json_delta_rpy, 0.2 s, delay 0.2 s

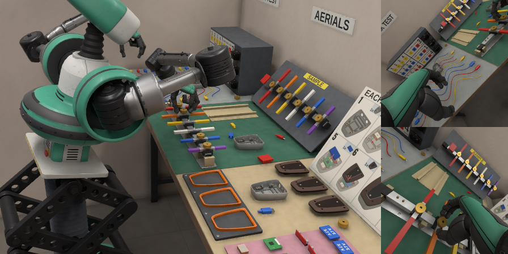R 431 73 76, 0 0 -100, 98 -20 0, 32, tips 14 24 124, 24 71 125, 6 70 125, -10 42 59, -22 41 53. L 399 499 173, 0 1 -100, -90 43 0, 50, tips 15 -14 125, 24 -79 125, 7 -80 125, -10 -40 66, -21 -39 59. Base. Camera -244 -1181 670, 45 79 -42, 88 -48 4

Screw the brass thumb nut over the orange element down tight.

{"right": {"position": {"x": -0.1, "y": -0.6, "z": 0.3}, "rotation": {"roll": 0.2, "pitch": 0.0, "yaw": 23.0}, "grip": 0.35, "ring": {"ring_x": 0.0, "ring_y": -0.2, "ring_z": 1.0}}}
